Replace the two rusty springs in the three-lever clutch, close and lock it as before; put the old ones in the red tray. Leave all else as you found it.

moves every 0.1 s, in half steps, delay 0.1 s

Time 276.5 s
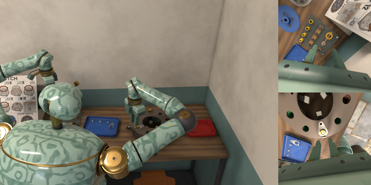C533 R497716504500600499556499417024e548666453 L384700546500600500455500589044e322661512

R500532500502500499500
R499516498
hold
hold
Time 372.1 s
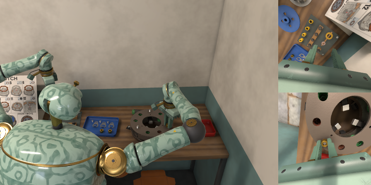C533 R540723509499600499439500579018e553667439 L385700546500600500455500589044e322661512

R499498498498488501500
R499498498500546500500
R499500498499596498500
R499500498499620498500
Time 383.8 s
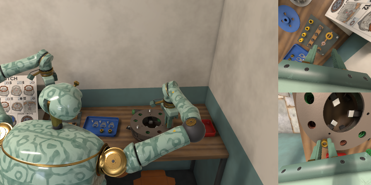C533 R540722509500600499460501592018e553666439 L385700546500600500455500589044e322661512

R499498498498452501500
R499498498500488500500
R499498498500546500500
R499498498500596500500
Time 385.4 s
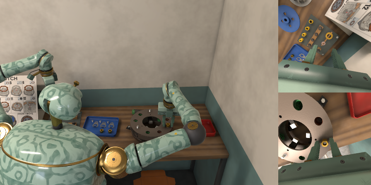C533 R540722509499600499598501480030e554671439 L385700546500600500455500589044e322661512

R499500498499624498500
R498498501500624500500
R499500498500624500500
R499498498500624500500
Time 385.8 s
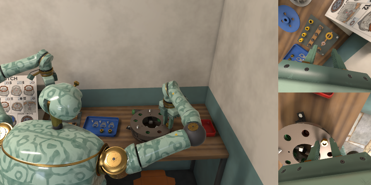C533 R540722509499600498545499411030e555672440 L384700546500600500455500589044e322661512

R499498498500624500500
R500500500499624498500
R500500500499624498500e501504502
R500500500500624500500
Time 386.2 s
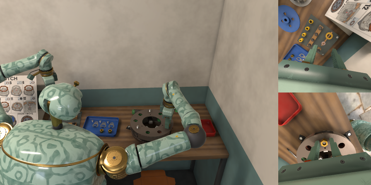C533 R540722509500600498449498414030e555675440 L385700546500600500455500589044e322661512

R499498498500624500500
R499498498500616500500
R500498500500574500500
R499500498500530500500
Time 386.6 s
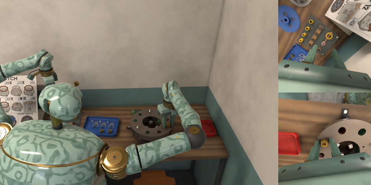C533 R540722509500600498404499474030e555676440 L385700546500600500455500589044e322661512

hold
hold
R500498500500496500470
R500498500500486500500
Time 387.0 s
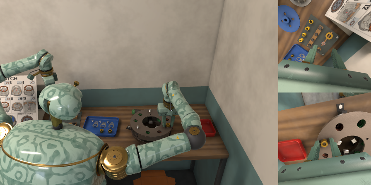C533 R540722509499600498401499487030e555677440 L385700546500600500455500589044e322661512

R497498499500446500500
R497498499500406500500
R497498499501384502500
R497498499501378502500e499482496
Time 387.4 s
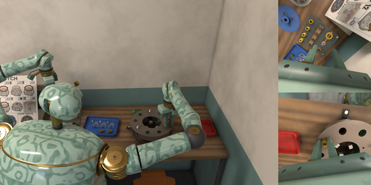C533 R540722509500600498412499453018e555676440 L385700546500600500455500589044e322661512

R497498499500378500500
R497498499500378500500
R497498499498378501500
R497498499498378501500
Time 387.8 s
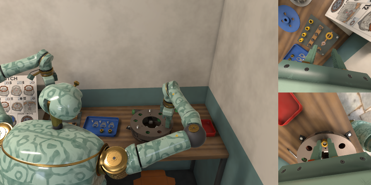C533 R540722509500600499480499402018e555673440 L385700546500600500455500589044e322661512

R497498499501378502500
R497498497499378503500
R497498497498378501500
R497498497500378500500
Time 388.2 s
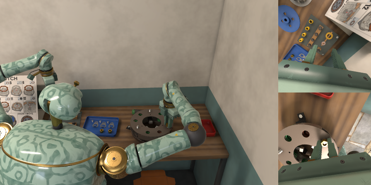C533 R540722509500600499563499422018e554672439 L385700546500600500455500589044e322661512

R497498497498378501500e495482497
R497498497498380501500
R497498497498380501500
R497498497498378501500
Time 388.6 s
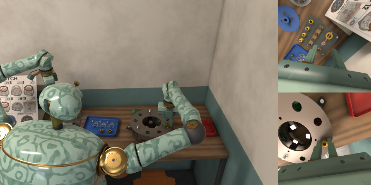C533 R540722510500600499600500499018e554669439 L385700546500600500455500589044e322661512

R499498496498378501500
R499498496498378501500
R499498498498378501500
R499496498498386501500
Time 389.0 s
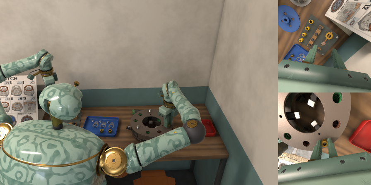C533 R540722510500600499565501576018e553668439 L385700546500600500455500589044e322661512

R499494498498428501500
R499494498500472500500
hold
hold
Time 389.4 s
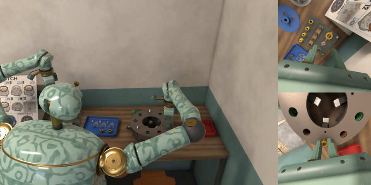C533 R540721509500600498516502599018e553667439 L385700546500600500455500589044e322661512

hold
R499492498
R499484498
R499476498
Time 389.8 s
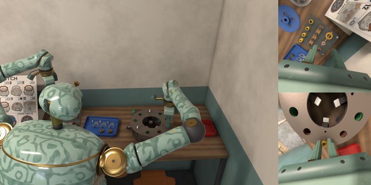C533 R540721509500600498516502599018e553666439 L385700546500600500455500589044e322661512

R499474498
R500482500
hold
hold
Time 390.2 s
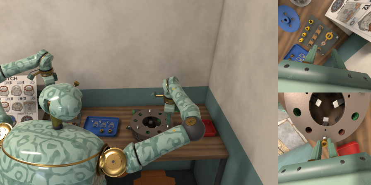C533 R540717509500600498516502599018e552665439 L385700546500600500455500589044e322661512

R499498498
R492498501500504500500
R450498508500522500500
R406500516500542500500e484484535
R382500520500554500500e479486547
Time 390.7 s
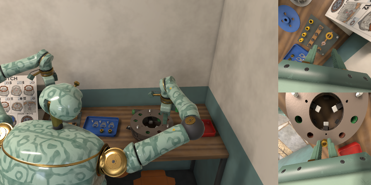C533 R534717511500600498526502596018e552664440 L385700546500600500455500589044e322661512

R378498519501556502500e477490552
R378500519501556502500
R378500519501556502500
R376500519501556502500
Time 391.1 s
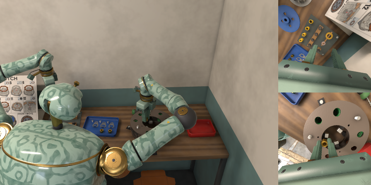C533 R509717515500600498562502579018e546661452 L385700546500600500455500589044e322661512

R376498519501556502500
R378498519502556499500
R378500519500558500500
R378500519501558502500
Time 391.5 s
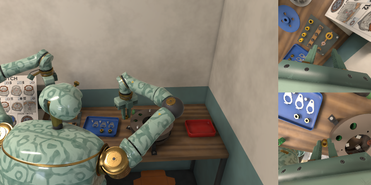C533 R484717519500600498588500548018e536660467 L385700546500600500455500589044e322661512

R378500519501556502500
R378504519501558502500
R382514518500556500500
R399540514502540499500
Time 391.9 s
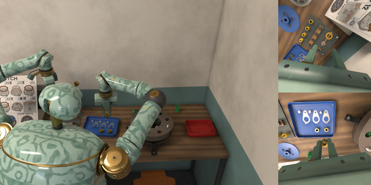C533 R458717523500600498600501508018e520660481 L385700546500600500455500589044e322661512

R422564511503522501500
R442582509
R458586505
R478558503
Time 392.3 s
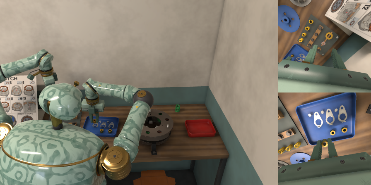C533 R443731525500600498600500494018e507668490 L385700546500600500455500589044e322661512

R492522501
hold
hold
R500516500500502500500
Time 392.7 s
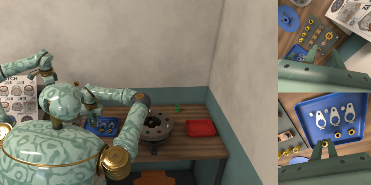C533 R441737525499600499600501494018e505672492 L385700546500600500455500589044e322661512

R500532500
R500540500500502500500
R500534500
R500524500
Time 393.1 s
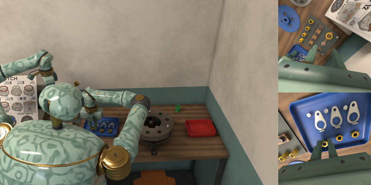C533 R441743525499600498600500492018e505676493 L385700546500600500455500589044e322661512

R500512500
R501506497
R501506497
hold
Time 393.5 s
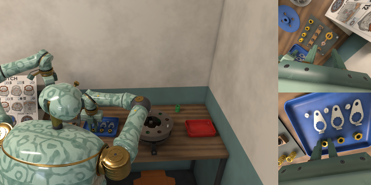C533 R441746525499600499600501492018e505678494 L384700546500600500455500589044e322661512

hold
R499498498
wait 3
R500500500500500500512
hold
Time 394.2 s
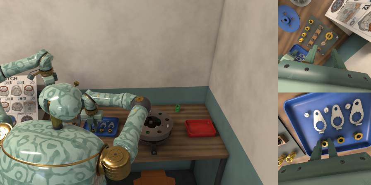C533 R441746525499600499600501492018e505678494 L384700546500600500455500589044e322661512

hold
hold
R499486498
R499458498
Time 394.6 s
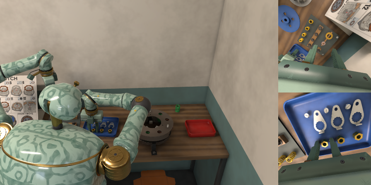C533 R441746525499600499600501492030e505678494 L385700546500600500455500589044e322661512

R502426499
R502398499
R510388499
R530392496
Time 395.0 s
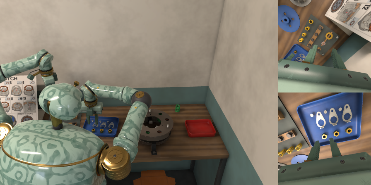C533 R441729525499600499600501492030e505670492 L385700546500600500455500589044e322661512

R557410494
R585438491
R604464489499500498500
R612478489
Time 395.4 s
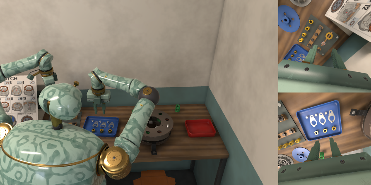C533 R458713524499600499600501492030e517658482 L385700546500600500455500589044e322661512

R614484488
R616486487
R616486487
R616484487
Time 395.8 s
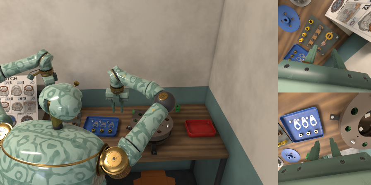C533 R479710522499600499600501492030e528658473 L385700546500600500455500589044e322661512

R614484488
R614486488
R616486487501500497500
R616486487
